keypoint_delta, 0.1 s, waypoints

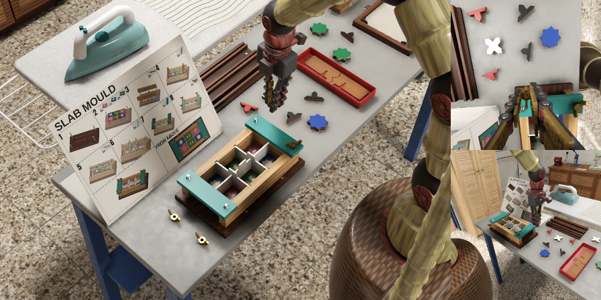R 122 1233 1144, 0 100 0, 71 1 -71, 15. Base. Camera 2207, 0 78 62, 100 0 0

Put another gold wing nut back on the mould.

R451499466511501490490500511 B500500500
